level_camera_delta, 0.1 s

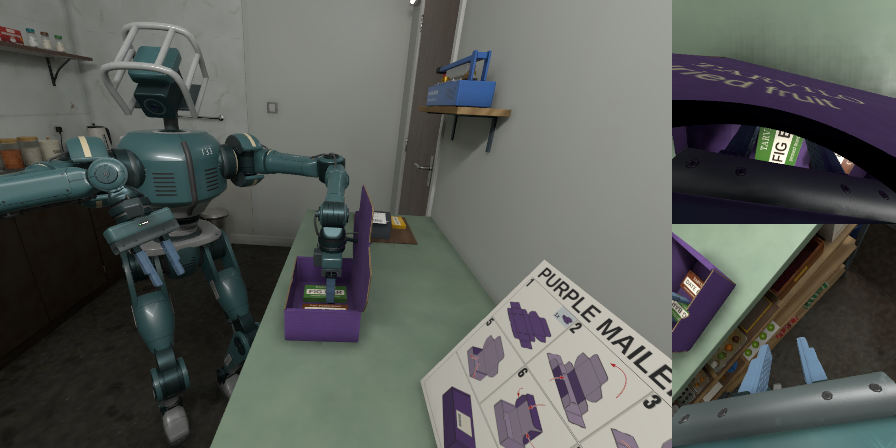R -315 326 529, 44 88 -17, -59 14 -80, 34. L 7 448 682, 0 100 -1, 1 -1 -100, 56. Base. Camera 469, 2 36 93, 100 -5 0

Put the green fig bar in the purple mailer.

R500500500 L500500500500500500512 B500500500
